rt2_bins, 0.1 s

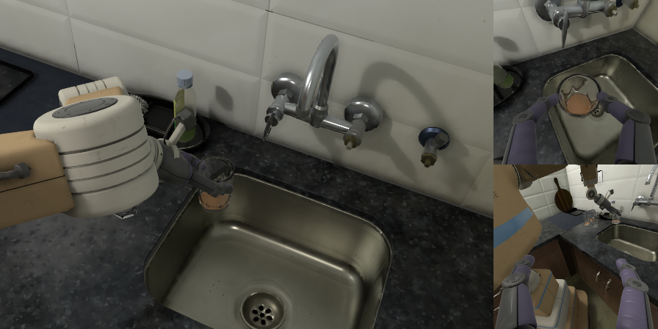R 306 -85 1107, -18 92 -34, 97 11 -20, 126, tips 0 -74 146, 0 74 147. L 506 478 970, 72 16 -68, 31 -95 10, 55, tips 0 41 146, 0 -30 146. Camera 292 -90 1643, 30 62 -73, 93 -37 7

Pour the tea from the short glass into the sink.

0 128 128 128 128 128 128 0 128 128 128 128 128 128 134 115 126 119 129 128 174 128 128 128 128 128 128
